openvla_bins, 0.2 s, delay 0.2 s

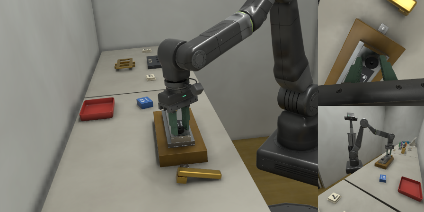R 62 65 998, 9 92 38, -77 31 -56, 35. Base. Camera 1394, -9 -92 -39

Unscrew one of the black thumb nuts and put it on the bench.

129 128 128 128 131 129 81 128 128 128
